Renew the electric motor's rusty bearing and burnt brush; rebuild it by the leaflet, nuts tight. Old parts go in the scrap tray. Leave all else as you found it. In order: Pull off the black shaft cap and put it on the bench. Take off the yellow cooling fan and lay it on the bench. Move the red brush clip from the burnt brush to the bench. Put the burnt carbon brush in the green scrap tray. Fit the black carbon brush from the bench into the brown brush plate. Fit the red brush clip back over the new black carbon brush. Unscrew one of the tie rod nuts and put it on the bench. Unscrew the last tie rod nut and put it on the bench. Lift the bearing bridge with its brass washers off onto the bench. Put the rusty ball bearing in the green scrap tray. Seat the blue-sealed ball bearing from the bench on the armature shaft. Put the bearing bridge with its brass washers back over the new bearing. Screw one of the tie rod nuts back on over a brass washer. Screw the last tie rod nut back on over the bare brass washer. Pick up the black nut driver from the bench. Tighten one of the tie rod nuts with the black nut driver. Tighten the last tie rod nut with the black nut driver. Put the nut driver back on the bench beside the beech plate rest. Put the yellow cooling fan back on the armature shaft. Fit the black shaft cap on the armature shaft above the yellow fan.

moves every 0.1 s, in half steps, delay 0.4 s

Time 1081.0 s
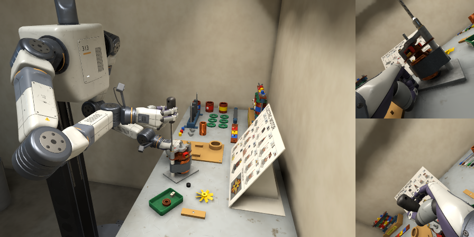C523 R493584465571509570570506429025t515524625i524564626m505564626r490543556l478541551e423575372 L506659491558577474430564531000t521456580i517449625m506456574r490459566l478461560e393612546

R507506498501508503500
R506506500501508503500
R507506498499510502500
R506506500500514500500
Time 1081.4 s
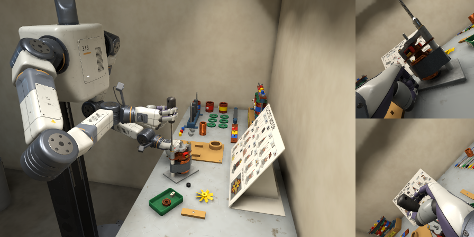C523 R493584465575509565565506424025t515524625i523564626m507564626r490543556l478541551e425577374 L506659491558577474430564531000t521456580i517449625m506456574r490459566l478461560e393612546

R506506500500516500500
hold
R507506498499506502500
hold
